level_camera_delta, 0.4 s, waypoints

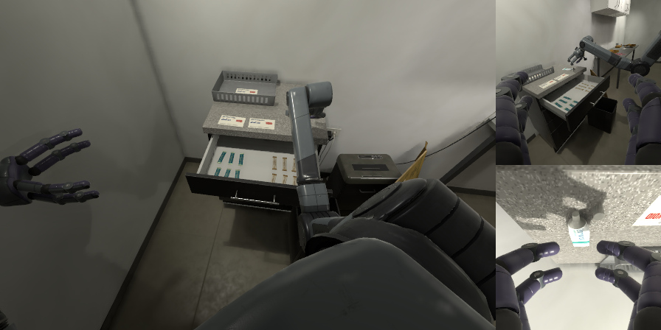R 253 536 796, 8 71 70, -99 0 11, 50, tips 22 -35 158, 22 35 158, -22 35 158, -22 -35 158. L -412 376 339, 87 7 50, 49 13 -87, 151, tips 22 88 176, 22 -88 176, -22 -88 176, -22 88 176. Camera 761, 0 75 66, 100 0 0

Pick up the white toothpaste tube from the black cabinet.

R505555526501501500501t500500501i500500500m500500500r500500500 L500500500
